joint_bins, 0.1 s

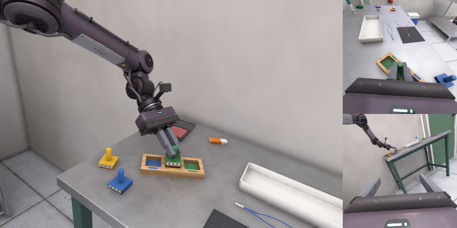R joints 2 66 -57 113 -1 35 -133, 340 -68 796, 28 96 -7, 92 -29 -27, 110. L joints 97 42 127 55 79 -25 -24, 526 633 857, 81 -17 -56, -20 -98 0, 13. Torso joints 652. Camera 774 227 1176, -51 76 -41, 79 60 12

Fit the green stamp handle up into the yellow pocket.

128 128 128 128 128 128 128 255 126 129 130 127 127 127 128 0 128
